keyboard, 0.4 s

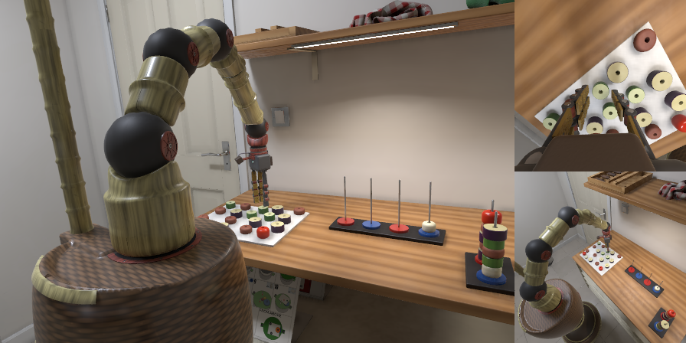R -13 419 1311, 0 100 1, 41 0 -91, 48. Base. Camera 482, -2 23 97, 100 8 0

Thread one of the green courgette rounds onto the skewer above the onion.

> f24 x8
